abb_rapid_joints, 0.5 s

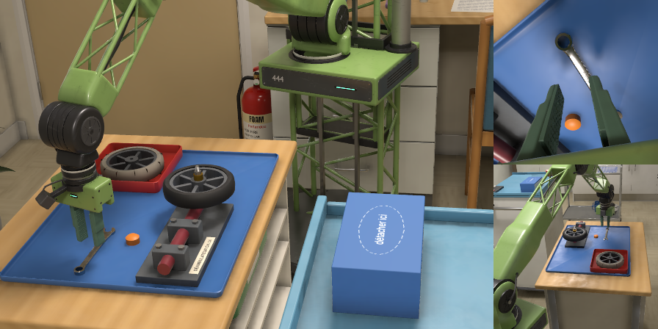R joints 0 58 71 0 51 0, 1054 5 786, 0 0 -100, 1 -100 0, 32. Torso joints 576. Base. Camera 2040 1010 1600, -75 -49 -44, -52 85 -6
MoveAbsJ [-0.3,57.9,71.3,0.1,50.9,-0.3], vmax, fine, tool0;
g_MoveTo 31.7;
Set_torso [575.5];
Set_base [0.0,0.0,0.0];

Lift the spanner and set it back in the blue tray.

MoveAbsJ [0.1,59.8,68.2,-0.1,51.8,-17.8], vmax, fine, tool0;
Set_base [0.1,0.0,0.0];
